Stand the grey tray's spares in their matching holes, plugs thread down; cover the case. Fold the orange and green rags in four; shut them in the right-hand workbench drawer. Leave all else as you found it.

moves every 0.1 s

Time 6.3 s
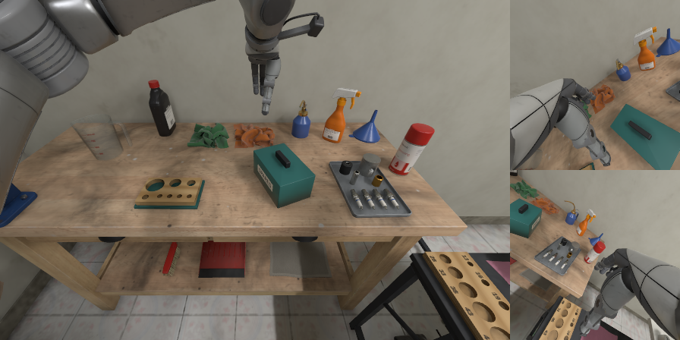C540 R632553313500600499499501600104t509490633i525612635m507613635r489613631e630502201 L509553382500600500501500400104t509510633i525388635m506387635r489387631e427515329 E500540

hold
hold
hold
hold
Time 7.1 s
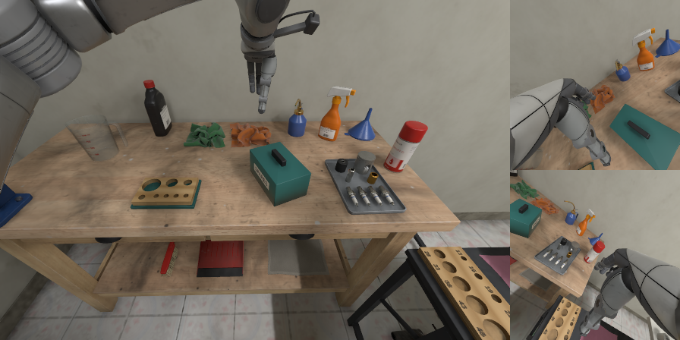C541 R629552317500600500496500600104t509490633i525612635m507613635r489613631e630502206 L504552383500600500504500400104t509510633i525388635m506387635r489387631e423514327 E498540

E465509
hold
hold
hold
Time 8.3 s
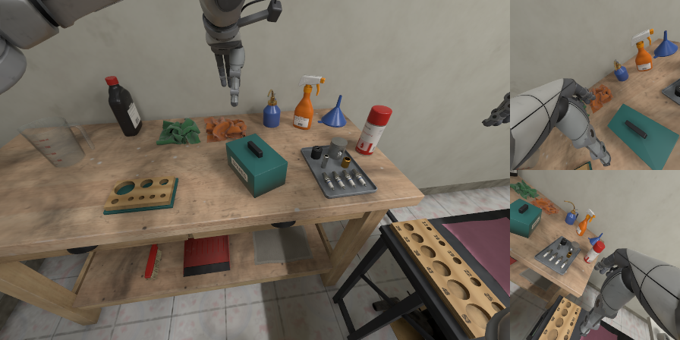C542 R619552330500600500485500599104t509490633i525612635m507613635r489613631e632502220 L489553381503600498514498401104t509510633i525388635m506387635r489387631e413515319 E492542

L516511490494500486500e496511503
L522512486492499481500e494516504
L526511482489498477500e493520505
L530510479486497473500e491524505
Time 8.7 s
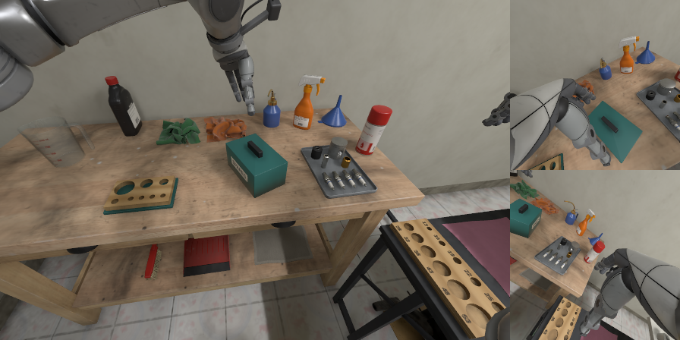C542 R619552330500600500485500599104t509490633i525612635m507613635r489613631e632502220 L500558376529595487513482402104t509510633i525388635m506387635r489387631e411521320 E492542

L532505477482495469500e490528505
L532498475478492465500e488531504
L530489475474490462500e485534502
L525479478470488459500e484539501
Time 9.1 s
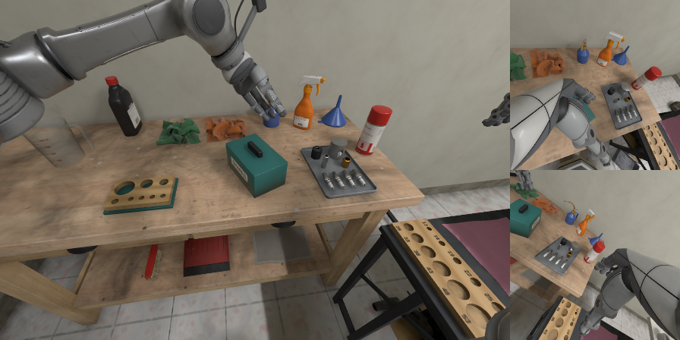C542 R619552330500600500485500599104t509490633i525612635m507613635r489613631e632502220 L514557366566568470508453412104t509510633i525388635m506387635r489387631e405533321 E492542

L517468484465485458500e483541499
L505459491460484459500e482538496
L493453500457484459500e480538493
L480450509455484459500e479538491
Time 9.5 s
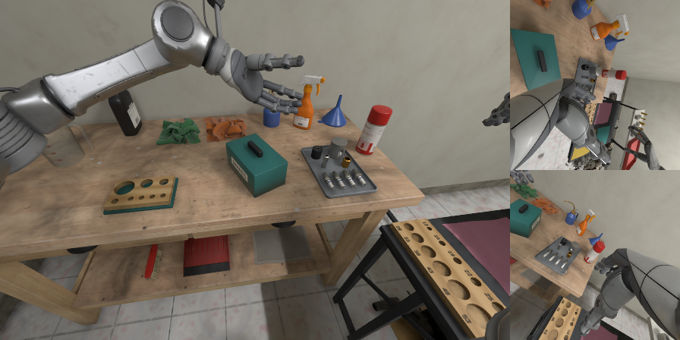C542 R619552330500600500485500599104t509490633i525612635m507613635r489613631e632502220 L521537361596490474479414454104t509510633i525388635m506387635r489387631e397548319 E492542

L466451519452485460500e478535488
L453455527450487461500e478533486
L443464534450489463500e477531483
L435474538449490464500e478529482
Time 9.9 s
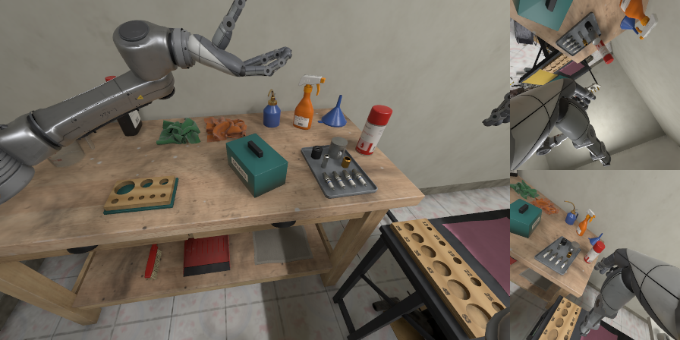C542 R619552330500600500485500599104t509490633i525612635m507613635r489613631e632502220 L503516375575437522434425508104t509510633i525388635m506387635r489387631e387560313 E492542

L430486541447491464500e478530479
L428501541446493465500e478528477
L429517539446494465500e478524476
L432531534446495466500
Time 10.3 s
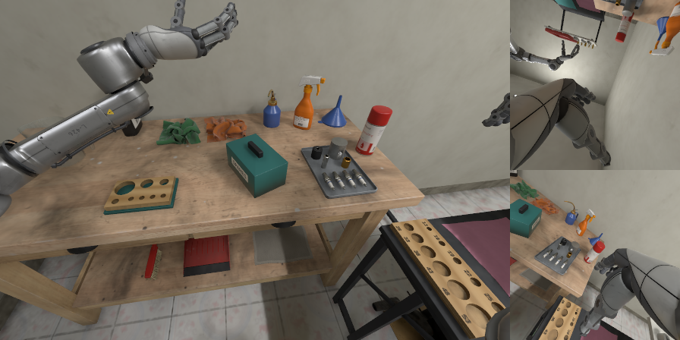C542 R619552330500600500485500599104t509490633i525612635m507613635r489613631e633502220 L471516395537450578408488537104t509510633i525388635m506387635r489387631e377570303 E492542

L437544527446497468500
L444554519447498469500
L449561510448498470500
L451565500449497473500e480514469
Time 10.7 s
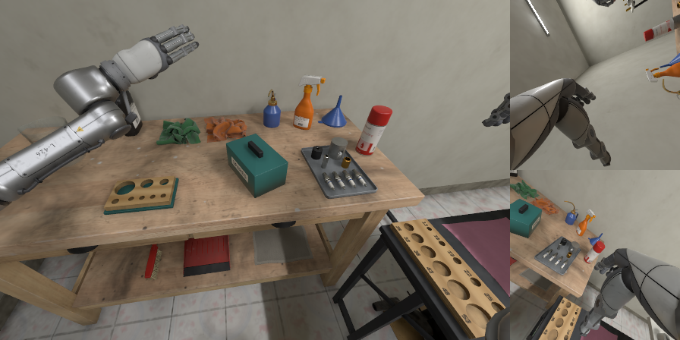C542 R620552330500600500485500599104t509490633i525612635m507613635r489613631e633502220 L446541405525510596418555516104t509510633i525388635m506387635r489387631e368577291 E492542

L448567492451495477500e479511466
L446567481454493483500e478505463
L436564473458491490500e476497459
L427558464461490497500e475488455
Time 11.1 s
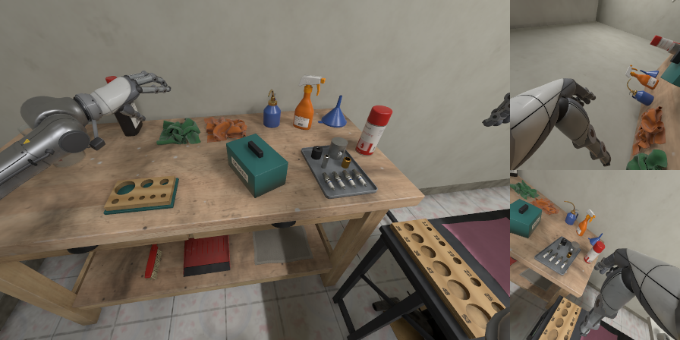C542 R620552330500600500485500599104t509490633i525612635m507613635r489613631e633502220 L422573397526563573437568463104t509510633i525388635m506387635r489387631e358579274 E492542

L422549454465491504500e476480454
L424536446469494508500e479474456
L432524442473497510500e483470460
L442513442477500510500e487469463
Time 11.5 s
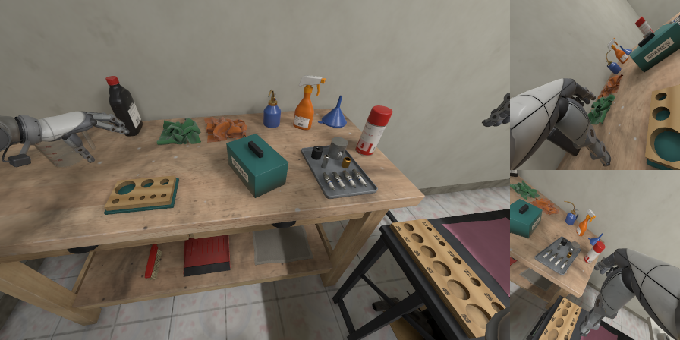C542 R620552330500600500485500599104t509490633i525612635m507613635r489613631e633502220 L390591374514591539438538432104t509510633i525388635m506387635r489387631e349569254 E492542

L453504444480502509500e491471468
L462498448482504508500e494472474
L471495454485505507500e496474480
L478492460487505506500e499479483
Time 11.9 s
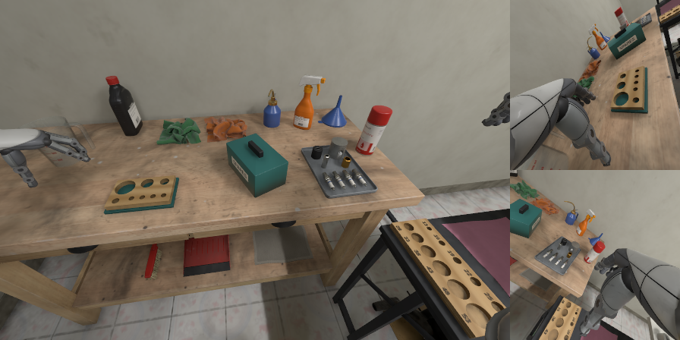C542 R620552331500600500485500599104t509490633i525612635m507613635r489613631e633502221 L373592350504599514432513428104t509510633i525388635m506387635r489387631e346557241 E492542

L484492467489504504500e499483488
Re500498501 L489492475492503503500e500487492
L492493482495503502500
L496497489497502501500
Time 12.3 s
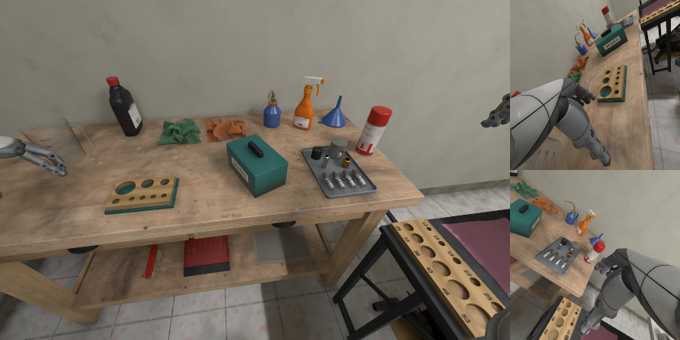C542 R619552331500600500485500599104t509490633i525612635m507613635r489613631e633502221 L368590338501600501428501431104t509510633i525388635m506387635r489387631e346550236 E492542

hold
hold
hold
L500499499
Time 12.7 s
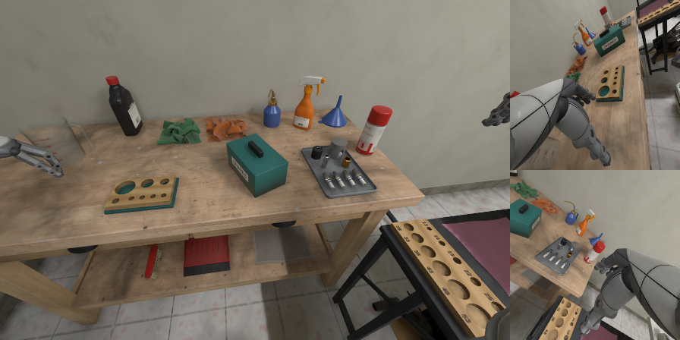C542 R620552331500600500485500599104t509490633i525612635m507613635r489613631e633502221 L367589337500600500427500431104t509510633i525388635m506387635r489387631e346550236 E492542

hold
L500498498
hold
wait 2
R500499500
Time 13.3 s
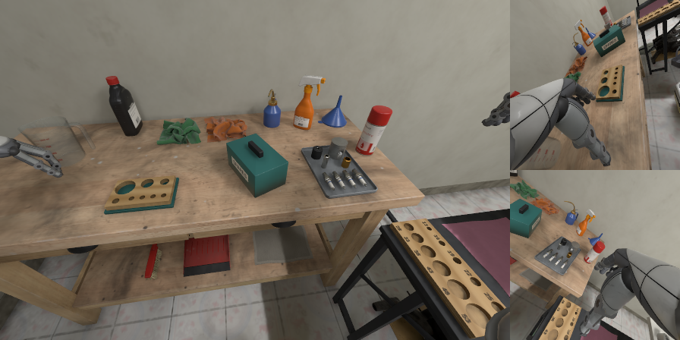C542 R620552331500600500485500599104t509490633i525612635m507613635r489613631e633502221 L367589337500600500427500431104t509510633i525388635m506387635r489387631e346549235 E492542

R497499503502498501500
R490497510505496503500e504502507
R483494519508493505500e507503512
R476490528511491507500e510505518
